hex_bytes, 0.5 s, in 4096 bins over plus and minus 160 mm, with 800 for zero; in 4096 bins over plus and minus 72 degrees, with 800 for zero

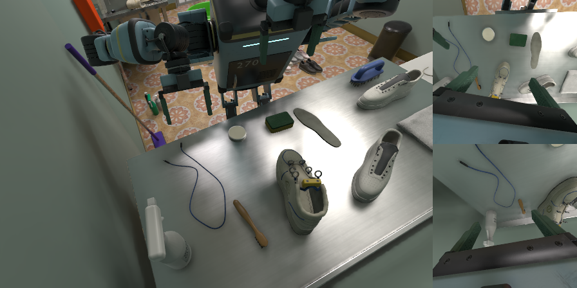R -115 439 436, 12 80 -58, 95 9 31, 110. L 149 302 490, 0 100 0, 98 0 18, 110. Base. Camera 1560, -7 80 60, 100 8 0

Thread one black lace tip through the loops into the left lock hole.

9CD76F84680A8D284556D7BC8228B17FA8529A85D1800800800
